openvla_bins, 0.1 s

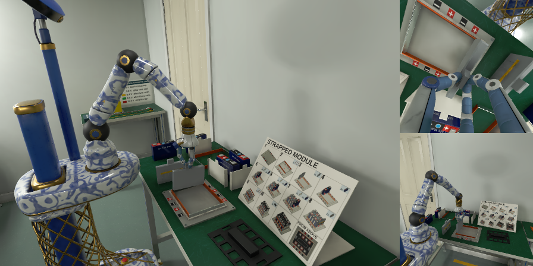R -54 141 1163, -2 96 29, -44 -27 86, 4, tips 0 -18 146, 5 4 145, -5 4 146. Base. Camera 665, -6 -94 -34

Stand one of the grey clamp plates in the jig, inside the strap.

129 129 129 129 129 126 55 128 128 128 128 128 128 128 128 128 128 128 128
